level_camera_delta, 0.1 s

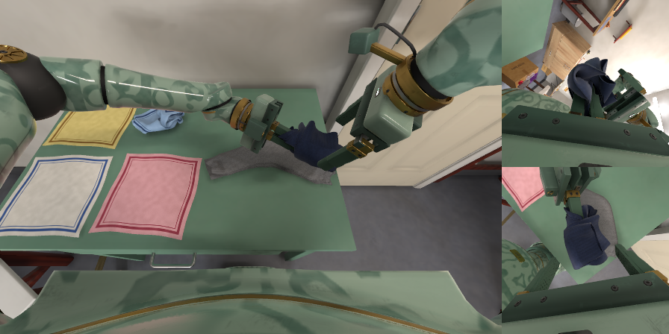R 154 276 216, -30 94 16, 47 0 88, 106. L 104 320 235, 87 14 -48, 34 -87 36, 6. Base. Head 0 60. Camera 1303, 0 87 50, 100 0 0

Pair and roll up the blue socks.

R499501500500501499500 L500500501500499500494 B500500500
